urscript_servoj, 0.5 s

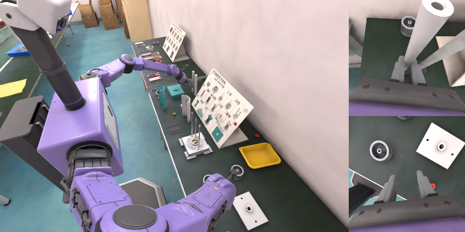R joints 152 51 -3 120 103 34 -18, 444 -336 103, 20 16 -97, 62 -78 0, 48. L joints 82 56 65 52 142 28 -61, 695 493 68, 71 -19 -68, -26 -97 1, 16. Torso joints 727. Base. Camera 242 -530 812, 19 70 -69, 94 -33 -7
servoj([2.6459, 0.8837, -0.0474, 2.1019, 1.8046, 0.5875, -0.3126]) # right
rq_move(124) # right
servoj([1.4386, 0.9734, 1.1346, 0.9140, 2.4766, 0.4800, -1.0690]) # left
rq_move(210) # left
set_torso([0.727])
set_base([0.000, 0.000, 0.0000])

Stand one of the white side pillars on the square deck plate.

servoj([2.6471, 0.8834, -0.0484, 2.1029, 1.8041, 0.5871, -0.3119]) # right
servoj([1.9751, 1.1358, 0.7578, 1.2571, 2.0592, 0.6328, -0.6525]) # left
rq_move(255) # left
